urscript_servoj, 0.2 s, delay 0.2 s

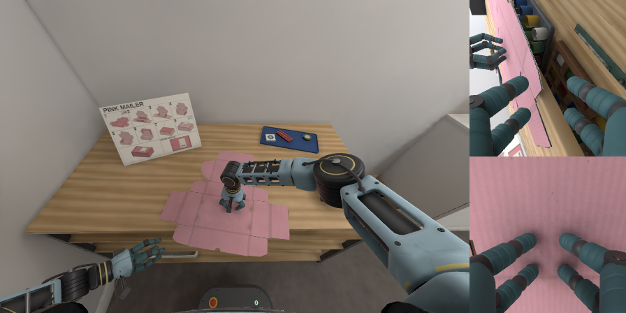R joints 73 4 -114 66 84 -61 -14, 456 10 818, 1 0 -100, 14 99 0, 21, tips 19 -18 131, 19 19 131, -19 18 131, -19 -18 131. L joints -41 75 -26 100 13 34 15, 276 281 822, 52 -71 -47, -22 42 -88, 36, tips 19 26 131, 19 -26 131, -19 -26 131, -19 26 131. Torso joints 789. Base. Head 0 48. Camera 127 3 1488, 67 0 -74, 0 -100 0
servoj([1.2826, 0.0612, -1.9900, 1.1567, 1.4580, -1.0575, -0.2399]) # right
rq_move(208) # right
set_thumb([0.019, -0.018, 0.131]) # right
set_index([0.019, 0.019, 0.131]) # right
set_middle([-0.019, 0.018, 0.131]) # right
set_ring([-0.019, -0.018, 0.131]) # right
servoj([-0.7070, 1.3097, -0.4590, 1.7529, 0.2240, 0.5856, 0.2565]) # left
rq_move(173) # left
set_thumb([0.019, 0.026, 0.131]) # left
set_index([0.019, -0.026, 0.131]) # left
set_middle([-0.019, -0.026, 0.131]) # left
set_ring([-0.019, 0.026, 0.131]) # left
set_torso([0.789])
set_base([0.000, 0.000, 0.0000])
set_head([-0.0003, 0.8373])

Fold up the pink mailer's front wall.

servoj([1.2668, 0.0520, -1.9959, 1.1345, 1.4559, -1.0492, -0.2491]) # right
rq_move(210) # right
set_thumb([0.018, -0.017, 0.131]) # right
set_index([0.019, 0.018, 0.131]) # right
servoj([-0.4015, 0.7330, -0.6771, 1.3389, -0.0008, 1.0121, 0.2398]) # left
set_torso([0.788])
set_base([0.000, 0.000, 0.0003])
